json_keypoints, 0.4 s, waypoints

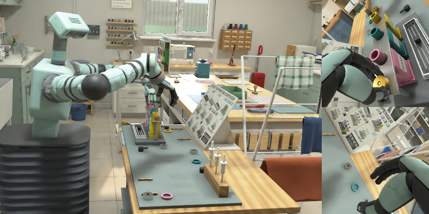R 494 -262 275, 0 0 -100, 94 34 0, 45, tips 13 10 104, 20 68 105, 5 68 105. L 504 242 152, 0 0 -100, -41 91 0, 17, tips 15 -23 104, 19 -53 105, 5 -53 105. Base. Camera 198 -1735 631, 18 95 -24, 98 -17 5
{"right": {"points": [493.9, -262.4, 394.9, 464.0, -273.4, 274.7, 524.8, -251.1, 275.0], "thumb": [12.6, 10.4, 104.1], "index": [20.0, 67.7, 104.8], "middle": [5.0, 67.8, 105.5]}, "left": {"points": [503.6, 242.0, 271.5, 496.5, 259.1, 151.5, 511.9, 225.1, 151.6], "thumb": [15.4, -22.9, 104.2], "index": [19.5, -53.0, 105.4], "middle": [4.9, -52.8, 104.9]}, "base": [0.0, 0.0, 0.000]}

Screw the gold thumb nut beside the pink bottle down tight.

{"right": {"points": [494.0, -262.6, 394.8, 464.0, -273.5, 274.6, 524.8, -251.3, 274.9], "index": [20.1, 68.0, 104.8], "middle": [5.0, 67.7, 105.5]}, "left": {"points": [503.3, 242.4, 272.0, 502.5, 253.6, 152.0, 504.8, 231.0, 152.0], "thumb": [11.1, -47.0, 95.2], "index": [17.9, -40.8, 101.2], "middle": [4.3, -42.6, 100.6]}}
